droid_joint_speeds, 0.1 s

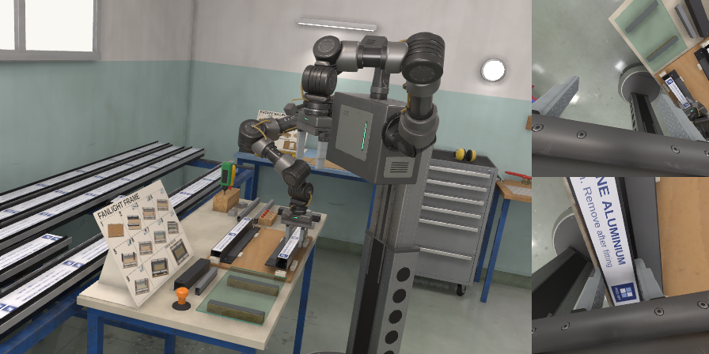R joints 76 -2 -125 120 -66 -30 -24, 281 -62 879, 1 2 -100, 81 -59 0, 40. L joints 145 39 -134 103 -78 38 141, 487 369 1310, 0 0 -100, 0 -100 0, 110. Torso joints 876. Base. Camera 1107 1550 1593, -38 -89 -25, -93 36 11

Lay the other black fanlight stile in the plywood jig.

[-0.04, 0.00, -0.02, -0.04, 0.02, -0.03, -0.04, 0.73, 0.00, 0.00, 0.00, 0.00, 0.00, 0.00, 0.00, 0.00, 0.000, 0.000, 0.000, 0.00]
